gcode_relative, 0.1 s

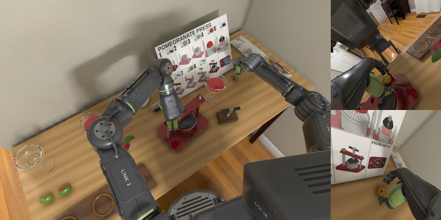R 658 -391 52, 1 1 -100, 85 -52 0, 46, tips 15 16 124, 23 77 125, 6 78 126, -10 40 66, -21 39 59. L 444 71 188, 0 -1 -100, 100 3 0, 40, tips 14 -19 124, 24 -74 125, 6 -74 126, -10 -42 59, -22 -40 54. Base. Camera 96 190 915, 48 -15 -87, -33 -94 -2

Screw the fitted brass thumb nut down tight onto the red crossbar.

T1 G91 G1 X0.0 Y0.0 Z0.0 A0.0 B0.0 C0.0 S45.9
T2 G91 G1 X-0.6 Y0.2 Z1.1 A-0.1 B-0.2 C3.0 S39.7
T2 M100 (ring) 0.0 0.4 2.6
T2 M100 (little) 0.6 0.5 1.7
